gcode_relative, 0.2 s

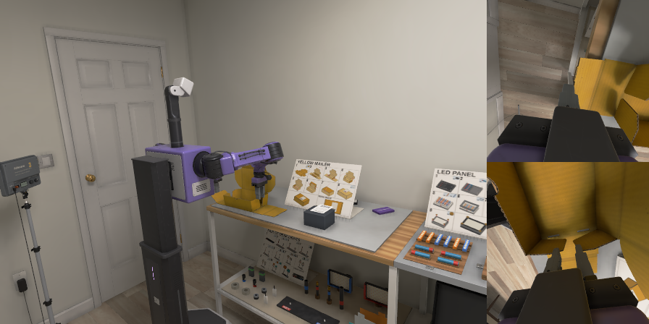R 509 -129 91, -1 0 -100, 100 1 -1, 30. L 507 257 66, 14 1 -99, 2 -100 0, 0. Base. Camera -809 -1256 655, 71 67 -20, 68 -73 -6

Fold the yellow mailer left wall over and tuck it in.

T1 G91 G1 X0.0 Y0.0 Z0.0 A0.0 B0.0 C0.0 S31.6
T2 G91 G1 X-0.1 Y9.0 Z-18.4
